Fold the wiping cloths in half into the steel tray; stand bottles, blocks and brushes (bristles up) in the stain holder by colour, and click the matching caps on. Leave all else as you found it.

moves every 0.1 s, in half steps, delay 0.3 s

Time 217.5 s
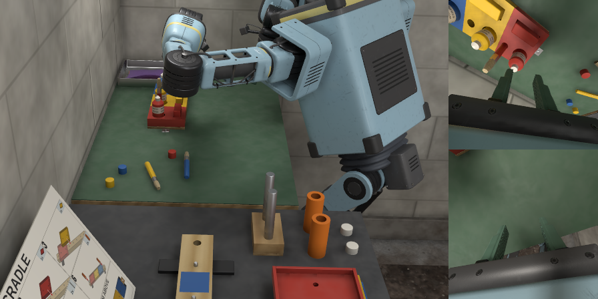C530 R528686701474597504516500599054e560637774 L459682675472596503535513407035e475639598

L493502451517470490500
L493502451517472490500
L500500500500500500500
hold
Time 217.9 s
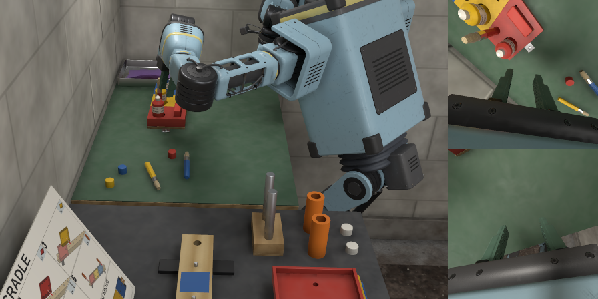C530 R528686701474597504516500599054e560637774 L458683664479597510556520420035e484642586

hold
hold
hold
hold
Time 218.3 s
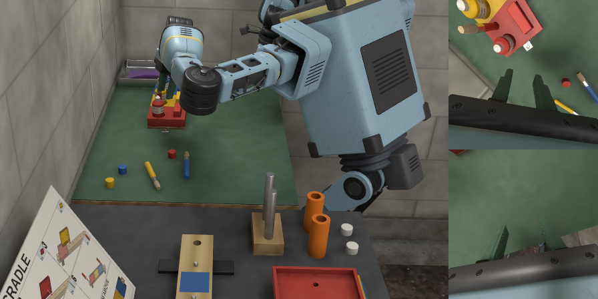C530 R528686702474597504516500599054e560637774 L457683663480597511559521422035e487643583

B496497500
B488490500
B480484499
B478482499
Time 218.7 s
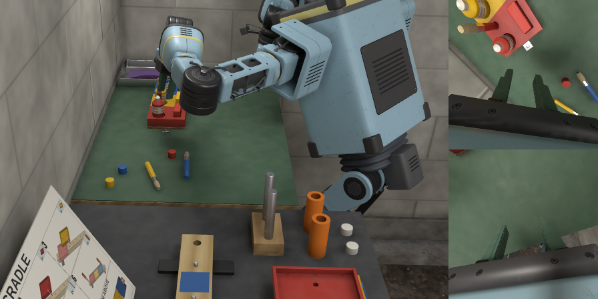C530 R528686701474597504516500599054e560637774 L457683663480597511559521422035e487643583

B484487499
hold
hold
hold
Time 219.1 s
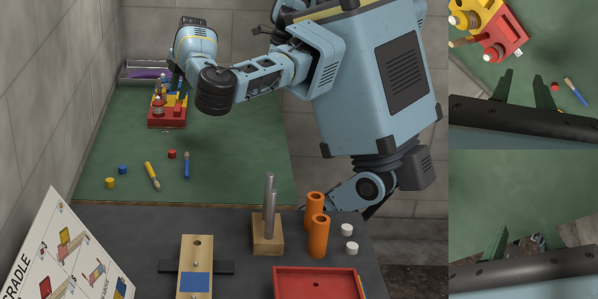C530 R539685701474596504516500599054e569637773 L469682662479597511559521422035e495643583

hold
hold
hold
hold
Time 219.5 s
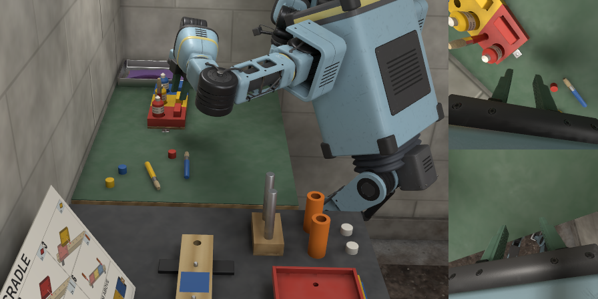C530 R538686701474597504516500599054e571637773 L468683663480597511559521422035e497643583

R496500501 L494502492502496499500
R496500501 L490500483505490497500
R491500502 L483500469510484494500
R485500505 L474502455514478491500
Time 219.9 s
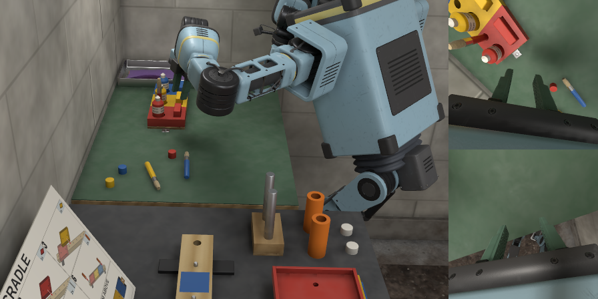C530 R538686701474597504516500599054e571637773 L468683663480597511559521422035e497643582

R483500504 L469504448517472490500
R483500504 L468504445517470490500
R483500504 L468502445515472489500
R485500505 L471502448517472490500e534514477
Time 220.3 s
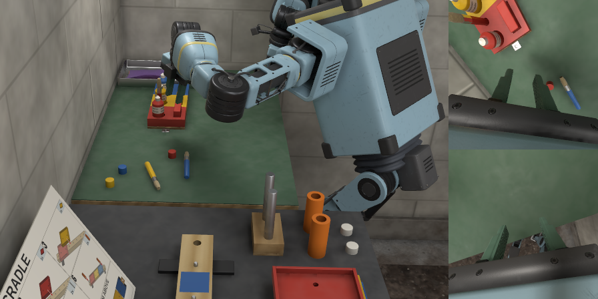C530 R536686702474597504516500599054e571637773 L464683655483597516570524433035e503644577

R486500505 L477506447517470490500e536516478
R491500502 L484508447517470490500e540514477
L490510446517470490500e543514481
L496512448517470490500e544514480
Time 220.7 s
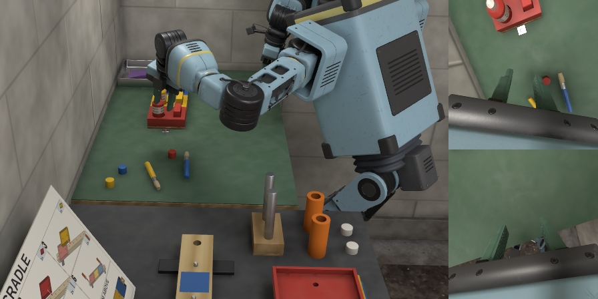C530 R533686703474597504516500599054e571638773 L457684643487596525585524453035e512647571

L498512448517472490500e543516481
R500500502 L498512448515472489500e541514483
L496512448515470489500e538512486
L498512448517470490500e538514488
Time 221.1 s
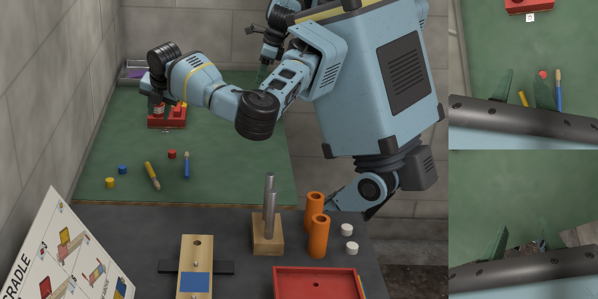C530 R532686703474597504516500599054e571638773 L455686632488593535595521476035e521650566

L498512448517470490500e535514490
L496512448517472490500e533512491
L496512448517472490500e530512493
L496512448517470490500e530516495
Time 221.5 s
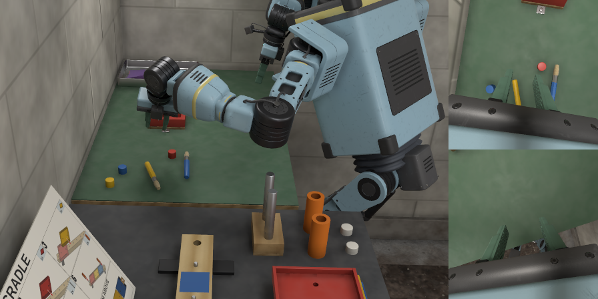C530 R532686703474597504516500599054e571637773 L454689620487589544599515501035e529653563

L497516450515470489500
L498520456514474491500
L498534465508486494500
L498542475503496497500
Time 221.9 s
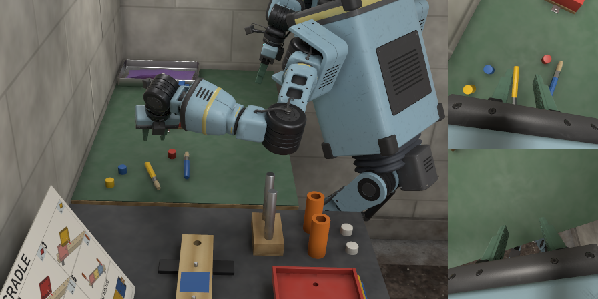C530 R532685703474597504516500599054e571638773 L453691609483584552597505524035e536656561

L500548484e506514501
L501548486e505522503
L500536490e501514502
L499522494
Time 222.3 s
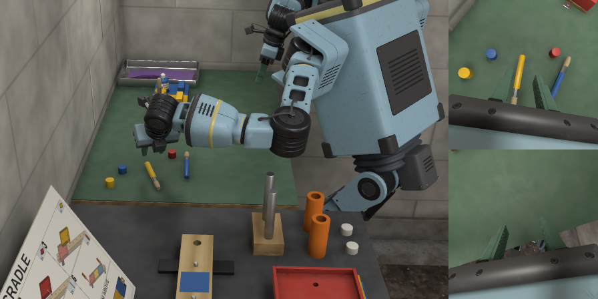C530 R532686703474597504516500599054e571637773 L453699602482582554595499533035e540658561

hold
L500502500
hold
hold
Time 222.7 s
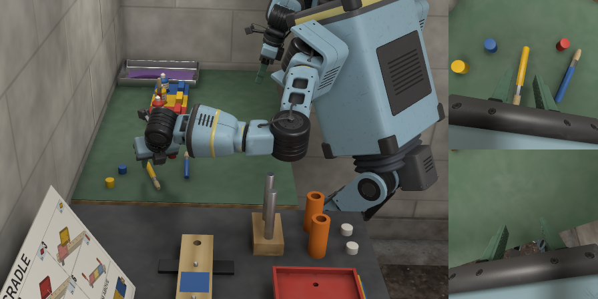C530 R532686703474597504516500599054e571638773 L453706600482582554595499533035e540661561

L500502500
L500506500
L500510500
L500512498
L500512498500498502500
L500512500
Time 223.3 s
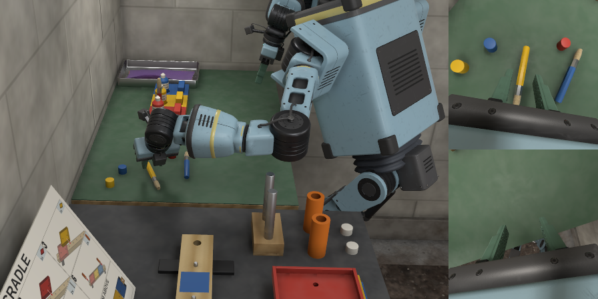C530 R532686703474597504516500599054e571638773 L453707600482582554595500533035e540661561

L502510500
L502510500
L500512500
L500512500
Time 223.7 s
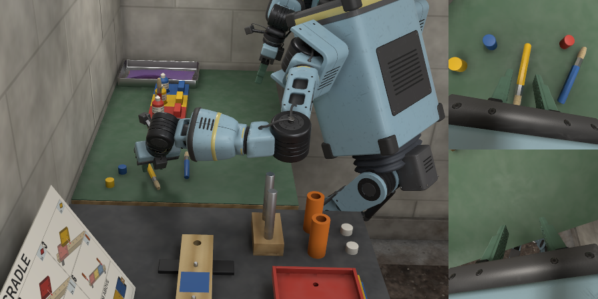C530 R532686703474597504516500599054e571638773 L453709599480582554594500533035e541662561

L500510500
L500510498
L500512498
L500510500
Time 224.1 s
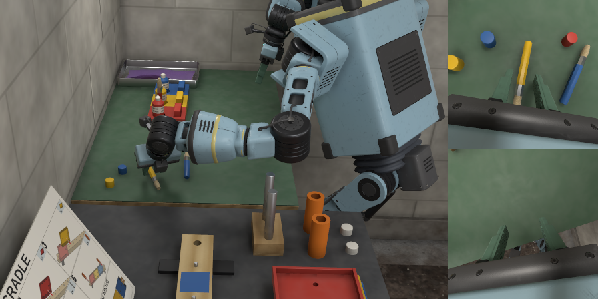C530 R532686703474597504516500599054e571638773 L453712599481582554594500533035e541662561

L500508500
L500506500500498500500e501510502
L500506500
L500506500
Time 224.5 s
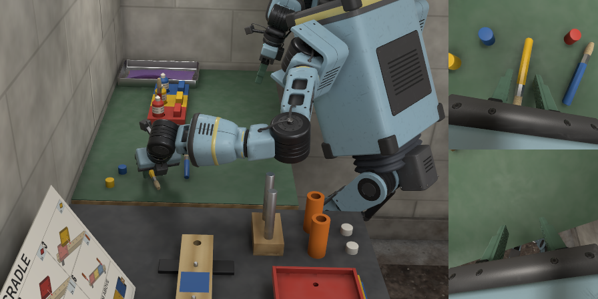C530 R532686703474597504516500599054e571638773 L453714599481582554594500533035e541662562

L500506500
L500504500
L500504500
L500506500
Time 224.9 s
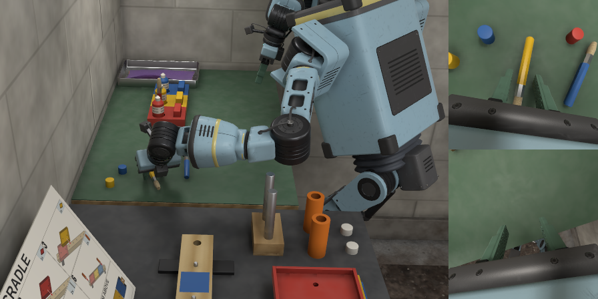C530 R532686703474597504516500599054e571638773 L453715599480582554594500534035e541664562

L500506500
L500500500
hold
hold
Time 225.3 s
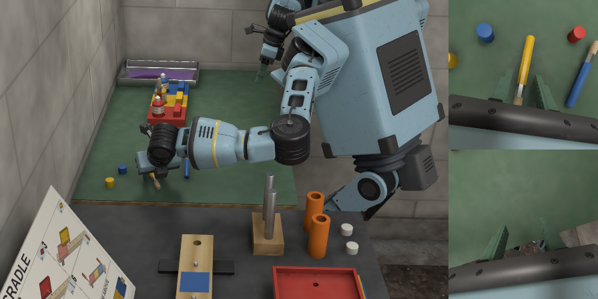C530 R532686703474597504516500599054e571638773 L453716599480582554594500534035e541664562

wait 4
L500498500
hold
hold
hold
L498500500502500500464
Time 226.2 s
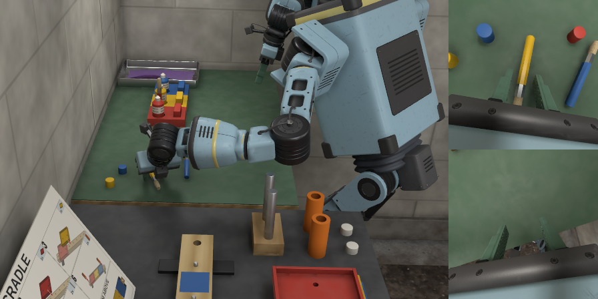C530 R532686703474597504516500599054e571638773 L453716599480582554594500534035e541664562

hold
L500500500
hold
hold
hold
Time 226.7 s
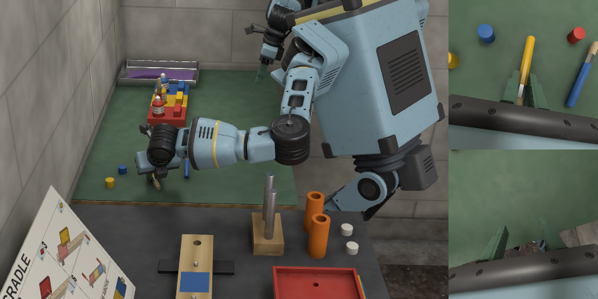C530 R532686703474597504516500599054e571638773 L453716599480581554594500534015e541664562

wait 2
L500492500
L500482500
L500468502
L501454504
L501446506e499488498
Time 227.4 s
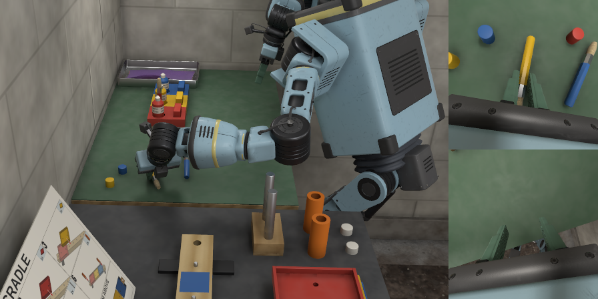C530 R532686703474597504516500599054e571638773 L453715599480582554594500534015e541664562

L500444508498502500500e494490499
L499450514495504503500
L500456525490510506500
L501462537485516511500
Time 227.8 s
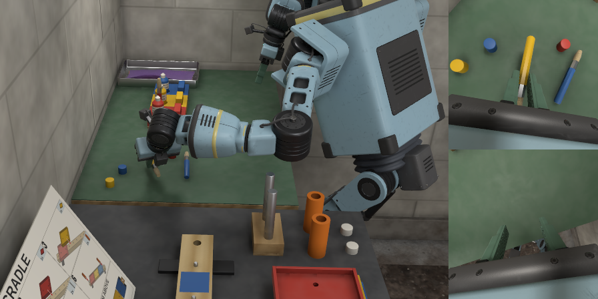C530 R532686703474597504516500599054e571637773 L453705600480582554594500534015e542661561

L504468546480520514500
L505470550480522516500e483486502
L502470554478524515500e481490502
L502472554478524515500e472484504
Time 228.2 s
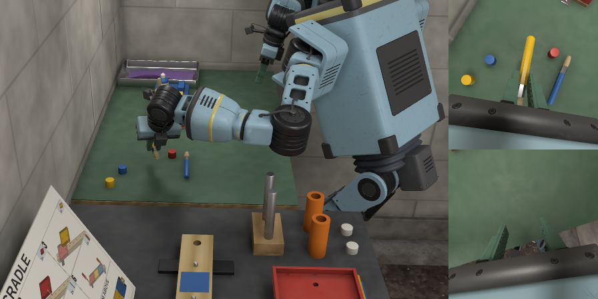C530 R532686703474597504516500599054e571638773 L454696607480585548596509525015e540657561

L502474552478522515500e470484507
L502470552478522515500e468486507
L502470554478524515500
L502470554478524515500
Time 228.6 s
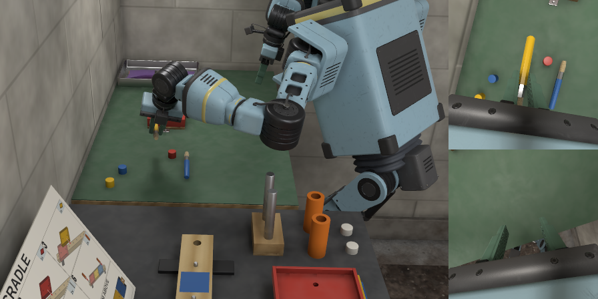C530 R532686703474597504516500599054e571638773 L454689618477590537597523505015e535653561

L502470554478522515500
L504472554478522515500
L501474556478524515500
L501476556478524515500
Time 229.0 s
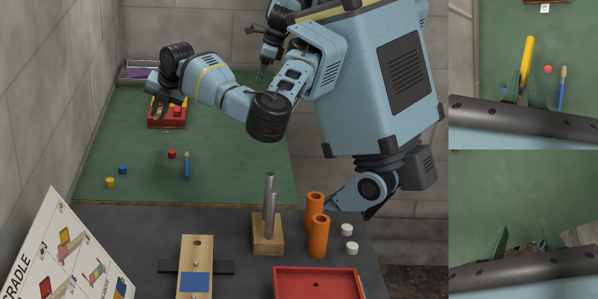C530 R532686703474597504516500599054e571638773 L455683630471592526593534484015e527650563

L503478558478522515500
L504482561478522515500
L504484561480524516500
L504484563480524516500
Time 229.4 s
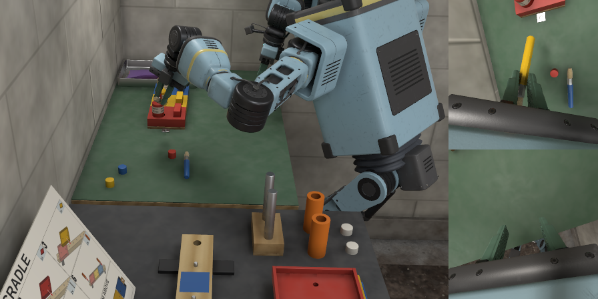C530 R532686703474597504516500599054e571638773 L455677642464592516584539462015e516646568

L504484563477522517500
L503486564477522517500
L503486564478524515500
L501486564478524515500
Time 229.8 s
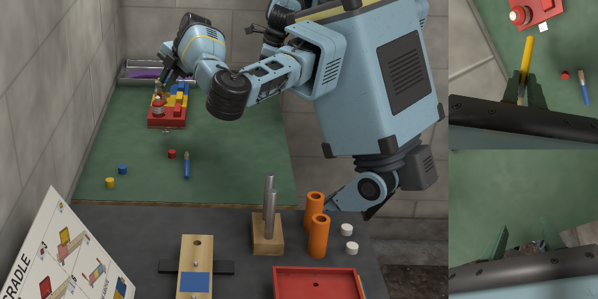C530 R532686703474597504516500599054e571638773 L456673655455589508570541442015e504643577

L501486564478522515500
L503486564478522515500e450486574
L503484564477522517500e456482574
L503482564477522517500
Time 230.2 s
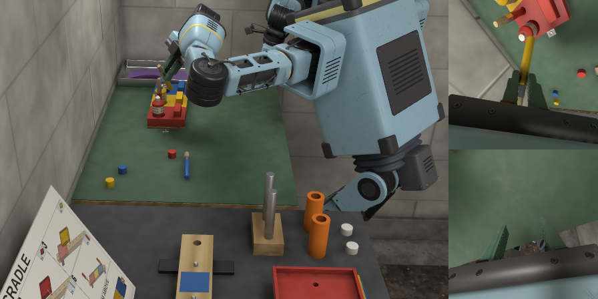C530 R532686703474597504516500599054e571638773 L457670669445583502554537424015e490641590

L503484564478524515500
L503484566478524515500
L503486566478522515500
L501490564478522515500e483482574
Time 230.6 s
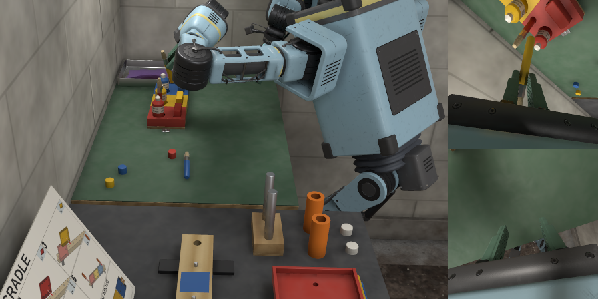C530 R532686703474597504516500599054e571638773 L458667684435576498536528411015e481638607

L494498560480522516500e490472561
L485508554483518512500e494482552
L480520549486516509500e495496546
L474528547488514509500e495502538
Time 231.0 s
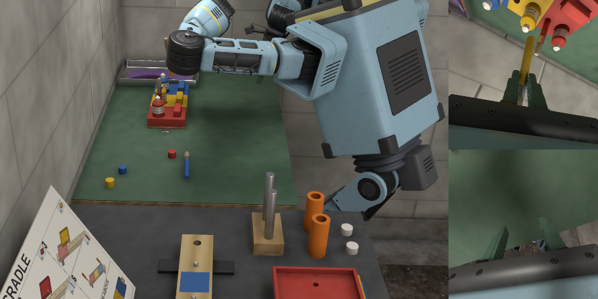C530 R532686703474597504516500599054e571638773 L458664698426568498517515403015e475635624

L473530545488514509500
L477532538490512508500
L483538527492510506500
L490540516495506505500
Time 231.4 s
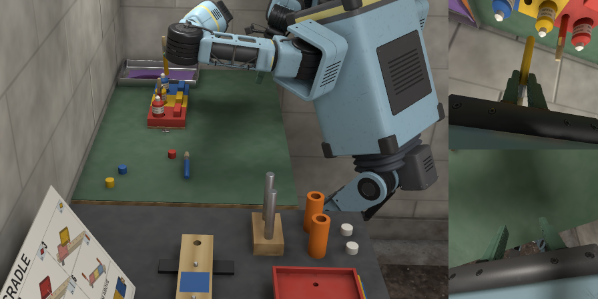C530 R532686703474597504516500599054e571637773 L453669709421561499505505400015e474632634

L496542507
L500542502
L500542498
L500544498
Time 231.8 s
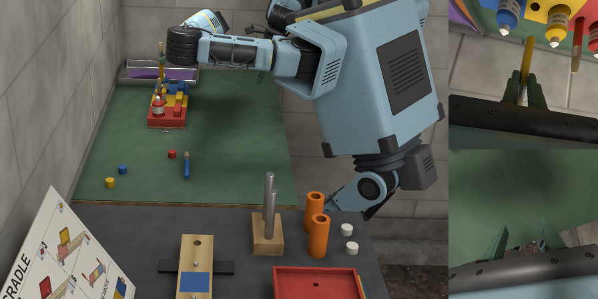C530 R532686703474597504516500599054e571637773 L450677714418558500499499400015e473635640

L500540500
L500528500
L502518500
hold
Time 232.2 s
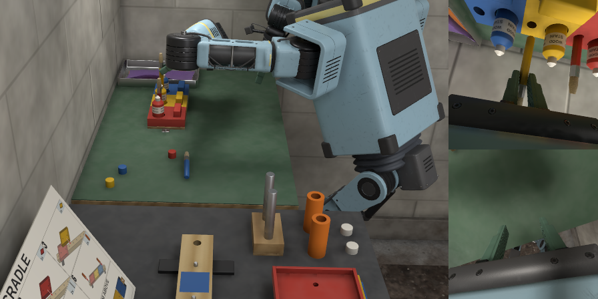C530 R532686703474597504516500599054e571637773 L450686714418558500499499400015e473640641

L500502500
hold
hold
L500500500500500498500
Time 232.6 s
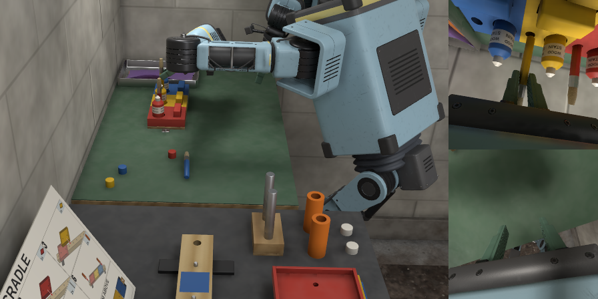C530 R532686703474597504516500599054e571637773 L450690714418558500499499400015e473642641

L501504502e500494502
L501506502
L501508502
L500510500
L500510500
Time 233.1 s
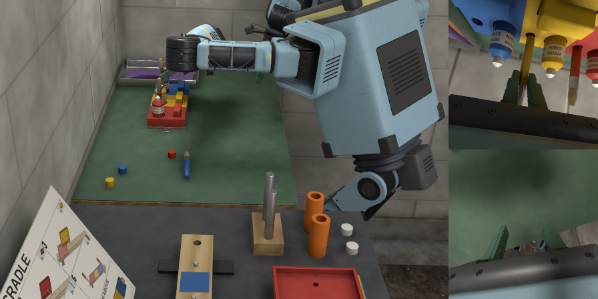C530 R532686703474597504516500599054e571637773 L450690714419558501499500400015e473642641

L500508500
L500508500
L500508500
L500508500
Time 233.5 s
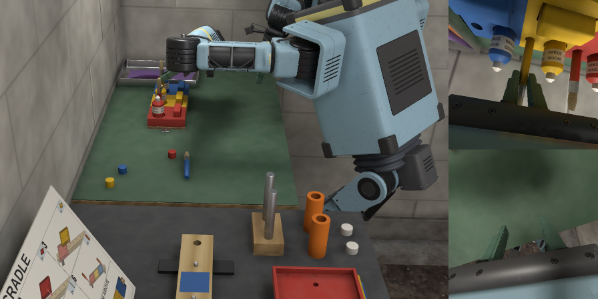C530 R532686703474597504516500599054e571637773 L450692714419558501499500400015e473643642

L500508500
L500508500
L500510498
L500510498
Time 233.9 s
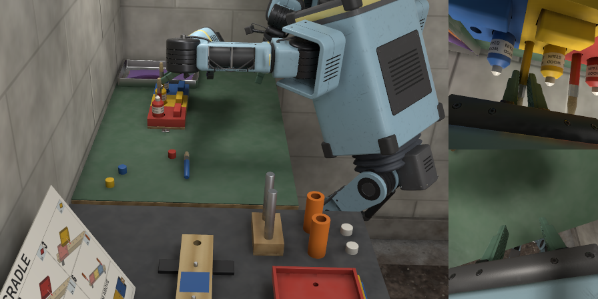C530 R532686703474597504516500599054e571637773 L450694715419558501499500400015e473643642

L500508500
L500508500500500500500
L500508500
L500508500
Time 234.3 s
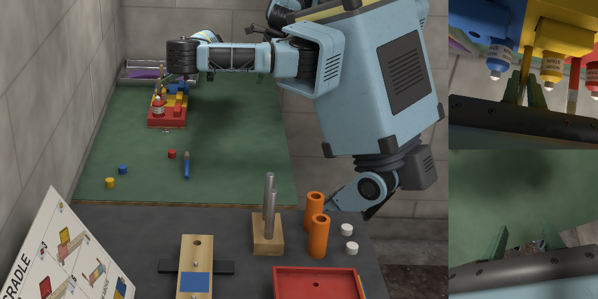C530 R532686703474597504516500599054e571637773 L450696714419558501499500400015e473644642

L500508500
L500508500
L500508500
L500500500
